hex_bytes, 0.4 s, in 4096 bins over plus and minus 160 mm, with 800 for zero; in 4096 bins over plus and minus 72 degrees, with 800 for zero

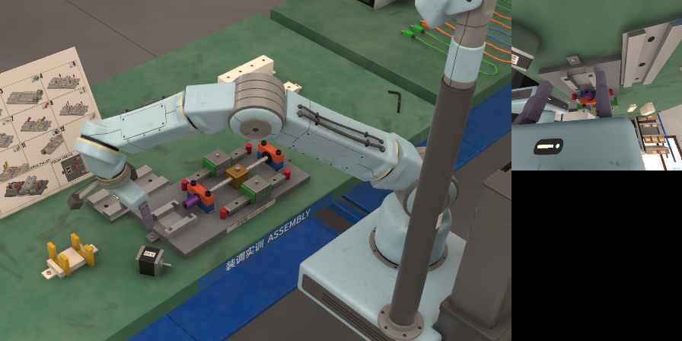R -221 1135 1262, 18 97 18, -71 0 70, 71. Base. Camera 1217, 3 63 77, 100 -4 0

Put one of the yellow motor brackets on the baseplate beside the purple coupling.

C9696F6E57F894A7EB039800800800
